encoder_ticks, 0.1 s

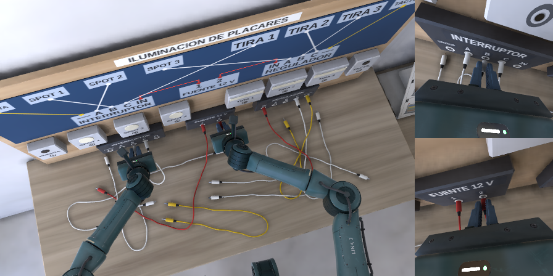R joints 80 21 -91 73 -137 59 64, 684 -92 66, 70 2 -71, 4 -100 0, 10. L joints 93 34 -111 80 -129 47 72, 679 208 66, 70 3 -71, 5 -100 0, 11. Torso joints 347. Base. Camera 334 63 1269, 26 -8 -96, -27 -96 0
2962,2286,1016,2880,490,2714,2778,10,3106,2436,783,2962,584,2587,2865,11,347,0,0,2048

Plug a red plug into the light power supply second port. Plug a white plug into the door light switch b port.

2961,2264,1020,2826,504,2692,2751,0,3098,2414,788,2910,606,2569,2834,0,347,0,0,2048
